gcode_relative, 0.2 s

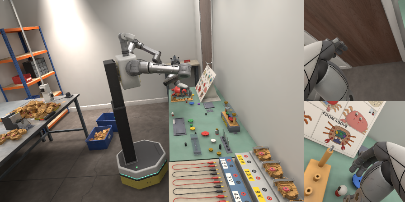R 544 -136 72, 5 -4 -100, 80 -60 7, 48, tips 13 18 134, 26 83 136, 7 83 135, -11 43 71. L 556 438 172, 0 0 -100, -98 -18 0, 104, tips 6 38 115, 25 -142 112, 7 -143 113, -11 -143 109. Base. Camera -164 -1786 807, 20 90 -38, 95 -27 -15

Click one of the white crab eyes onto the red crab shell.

T1 G91 G1 X-0.4 Y-0.2 Z-5.7
